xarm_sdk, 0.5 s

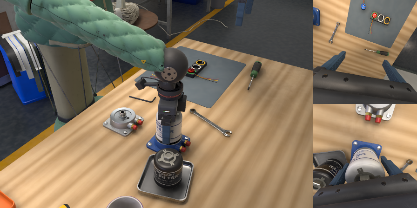R 801 -531 64, 0 0 -100, -31 95 0, 91. L 887 -151 288, 0 0 -100, 0 100 0, 110. Camera 1060 -1095 624, -37 70 -61, 89 46 -1
right.set_servo_cartesian([801.4, -531.0, 63.9, -179.9, -0.1, -162.0])
right.set_gripper_position(702)
left.set_servo_cartesian([886.6, -150.8, 288.3, 179.8, -0.1, -180.0])
left.set_gripper_position(850)

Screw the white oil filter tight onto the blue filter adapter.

right.set_servo_cartesian([801.1, -530.8, 63.3, -180.2, -0.1, -97.7])
left.set_servo_cartesian([886.7, -150.4, 288.6, 179.8, -0.1, -180.0])
